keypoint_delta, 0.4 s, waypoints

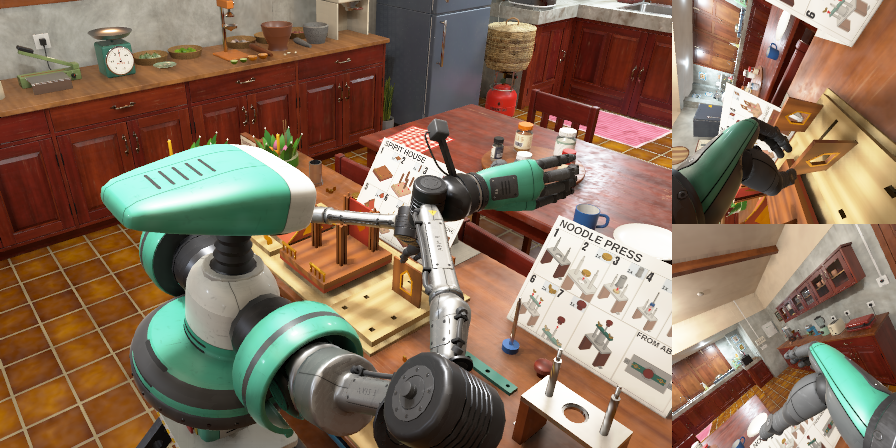R 318 389 850, 52 20 83, 84 -29 -45, 96, tips 15 -12 123, 21 106 124, 4 106 125, -13 107 122, -28 104 102. L 188 820 1227, -30 87 39, -79 0 -61, 23, tips 15 -28 125, 24 -66 126, 6 -65 126, -10 -40 66, -21 -39 60. Base. Camera 986, 0 51 86, 100 0 0

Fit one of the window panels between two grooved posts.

R500500500 L499537502501501500501501500t500500500m500500500r500500500l500500500 B500500500
